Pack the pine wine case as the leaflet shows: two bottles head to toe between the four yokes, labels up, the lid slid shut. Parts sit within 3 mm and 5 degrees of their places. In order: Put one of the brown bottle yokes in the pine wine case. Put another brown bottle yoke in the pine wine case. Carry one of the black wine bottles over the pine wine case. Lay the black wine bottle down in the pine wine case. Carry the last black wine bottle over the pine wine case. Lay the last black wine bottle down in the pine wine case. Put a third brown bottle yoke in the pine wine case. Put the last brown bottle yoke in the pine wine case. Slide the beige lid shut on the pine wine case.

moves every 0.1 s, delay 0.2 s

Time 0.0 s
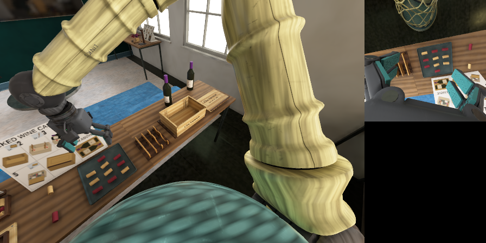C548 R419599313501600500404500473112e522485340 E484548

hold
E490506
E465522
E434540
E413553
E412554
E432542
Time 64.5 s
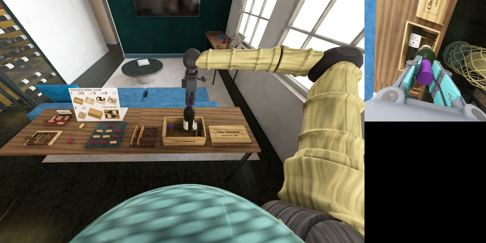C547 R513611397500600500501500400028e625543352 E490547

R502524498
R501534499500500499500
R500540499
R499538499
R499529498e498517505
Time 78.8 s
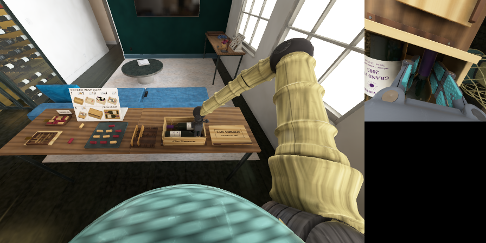C547 R531693398502600501502501400038e597540366 E490547

R497460500
R482458500500496500500
R464464502500491500497
R450477504499485499500
R441488506499479499490
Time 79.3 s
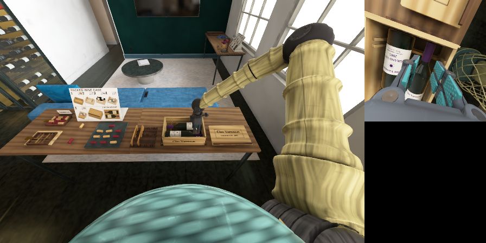C547 R525675398501600502506502400039e599530361 E490547

R438495505500476500500
R439497504500475501500
R439498504500475501500
R437499504500475500500
R437500505500475500500
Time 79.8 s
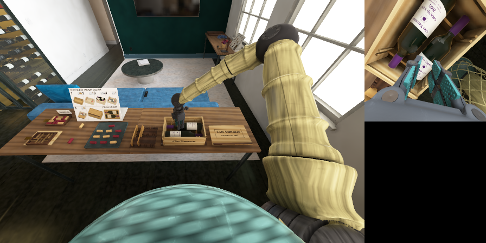C547 R493670400501600501547500412027e580532367 E490547

R437501505500474501500
R439502504500474501500
R440503504500475501500
R439504505501475501500
R439505505501475500500
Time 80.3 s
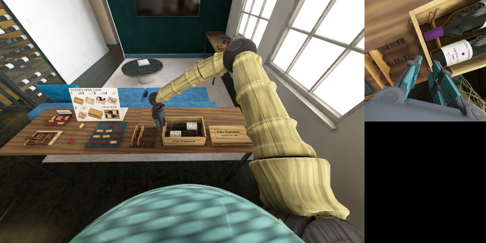C547 R459670403501600500583499444027e555542373 E490547

R439508504500474500500
R441511504500476500500
R449515504501480501500
R459517504501485501500
R475517503501491501500
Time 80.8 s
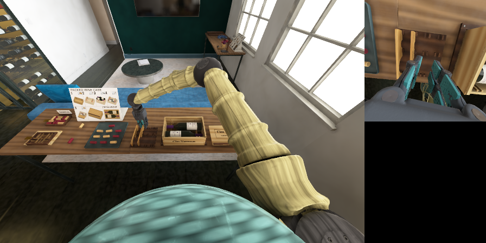C547 R426674405501600499599499488027e529558373 E490547

R488514502501495501500
R497507501
R500502500
R501500501501500500500
hold
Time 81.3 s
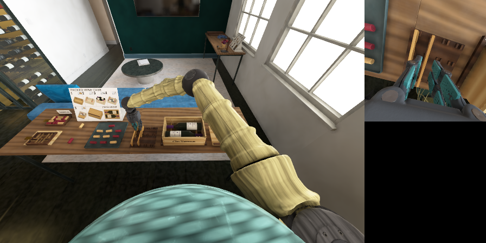C547 R415681405500600500600500502027e517568371 E490547

hold
hold
R501500500
hold
hold
hold
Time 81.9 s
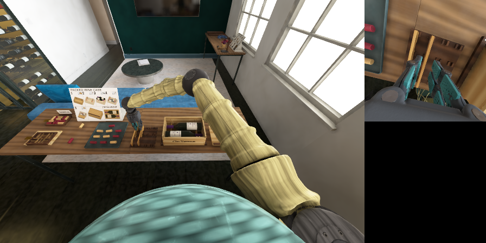C547 R416681406500600500600500502027e517568371 E490547

hold
hold
hold
R499500500
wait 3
R500504499
R500510499
R500520499499500500500
